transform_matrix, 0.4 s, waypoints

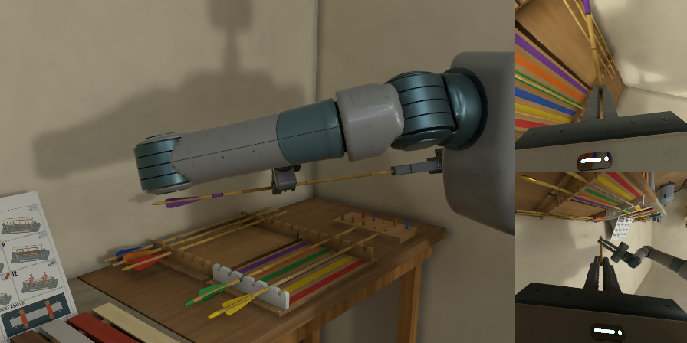R 540 -96 249, 24 97 -10, -93 26 27, 9. L 625 228 212, 74 -25 -63, 63 -8 77, 7. Base. Camera -620 803 581, 90 -38 -23, -39 -92 0
right matrix: -0.282 -0.929 0.240 0.540 -0.029 0.258 0.966 -0.096 -0.959 0.266 -0.100 0.249; gripper: 0.009
left matrix: 0.241 0.629 0.739 0.625 0.965 -0.077 -0.249 0.228 -0.100 0.773 -0.626 0.212; gripper: 0.007
base: 0.000 0.000 0.000

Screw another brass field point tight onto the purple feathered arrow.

right matrix: -0.284 -0.928 0.240 0.540 -0.031 0.259 0.965 -0.096 -0.958 0.267 -0.102 0.250; gripper: 0.020
left matrix: 0.249 0.629 0.736 0.625 0.963 -0.080 -0.258 0.228 -0.103 0.773 -0.626 0.212; gripper: 0.000
